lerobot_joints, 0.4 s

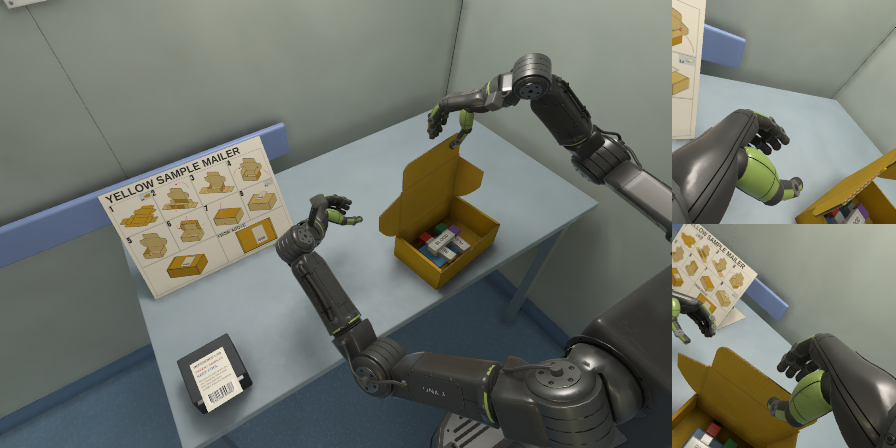R joints 86 12 -43 83 52 -94 36, 578 -9 1117, 9 19 -98, 94 32 14, 35, tips 15 22 124, 21 71 125, 4 71 125, -13 72 122, -27 74 109. L joints 50 28 -7 67 81 -77 22, 623 215 958, -10 -88 -46, -99 8 7, 47, tips 15 -16 124, 21 -78 125, 4 -78 125, -12 -78 122, -28 -81 109. Torso joints 339. Base. Camera 38 557 1687, 59 -30 -75, -50 -86 -5
{"right_j1.pos": 85.6, "right_j2.pos": 12.3, "right_j3.pos": -42.7, "right_j4.pos": 83.0, "right_j5.pos": 52.3, "right_j6.pos": -94.1, "right_j7.pos": 35.8, "right_grip.pos": 36, "right_thumb_x.pos": 14.8, "right_thumb_y.pos": 21.7, "right_thumb_z.pos": 124.0, "right_index_x.pos": 21.4, "right_index_y.pos": 71.3, "right_index_z.pos": 125.0, "right_middle_x.pos": 4.1, "right_middle_y.pos": 71.4, "right_middle_z.pos": 125.4, "right_ring_x.pos": -12.7, "right_ring_y.pos": 72.3, "right_ring_z.pos": 121.8, "right_little_x.pos": -27.5, "right_little_y.pos": 74.2, "right_little_z.pos": 109.1, "left_j1.pos": 49.8, "left_j2.pos": 28.3, "left_j3.pos": -7.3, "left_j4.pos": 66.9, "left_j5.pos": 81.3, "left_j6.pos": -77.1, "left_j7.pos": 22.2, "left_grip.pos": 49, "left_thumb_x.pos": 15.2, "left_thumb_y.pos": -16.0, "left_thumb_z.pos": 124.3, "left_index_x.pos": 21.3, "left_index_y.pos": -77.5, "left_index_z.pos": 125.1, "left_middle_x.pos": 4.0, "left_middle_y.pos": -78.0, "left_middle_z.pos": 125.5, "left_ring_x.pos": -12.5, "left_ring_y.pos": -77.9, "left_ring_z.pos": 121.9, "left_little_x.pos": -27.6, "left_little_y.pos": -80.5, "left_little_z.pos": 109.0, "t1.pos": 339.4, "forward.pos": 0.0, "left.pos": 0.0, "turn_left.pos": 0.0}

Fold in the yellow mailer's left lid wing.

{"right_j1.pos": 80.6, "right_j2.pos": 11.9, "right_j3.pos": -44.6, "right_j4.pos": 82.7, "right_j5.pos": 50.0, "right_j6.pos": -90.4, "right_j7.pos": 35.6, "right_grip.pos": 6, "right_thumb_x.pos": 17.3, "right_thumb_y.pos": 47.2, "right_thumb_z.pos": 117.6, "right_index_x.pos": 20.1, "right_index_y.pos": 58.7, "right_index_z.pos": 122.8, "right_middle_x.pos": 4.1, "right_middle_y.pos": 62.7, "right_middle_z.pos": 123.2, "right_ring_x.pos": -12.6, "right_ring_y.pos": 69.3, "right_ring_z.pos": 121.8, "right_little_x.pos": -27.5, "right_little_y.pos": 71.2, "right_little_z.pos": 109.1, "left_j1.pos": 49.9, "left_j2.pos": 28.3, "left_j3.pos": -7.4, "left_j4.pos": 66.9, "left_j5.pos": 81.3, "left_j6.pos": -77.1, "left_j7.pos": 22.2, "left_grip.pos": 49, "left_thumb_x.pos": 15.4, "left_thumb_y.pos": -15.3, "left_thumb_z.pos": 124.4, "left_index_x.pos": 21.3, "left_index_y.pos": -77.3, "left_index_z.pos": 125.1, "left_middle_x.pos": 4.0, "left_middle_y.pos": -78.2, "left_middle_z.pos": 125.5, "left_ring_x.pos": -12.5, "left_ring_y.pos": -78.1, "left_ring_z.pos": 121.9, "left_little_x.pos": -27.3, "left_little_y.pos": -80.2, "left_little_z.pos": 108.8, "t1.pos": 339.4, "forward.pos": 0.0, "left.pos": 0.0, "turn_left.pos": 0.0}
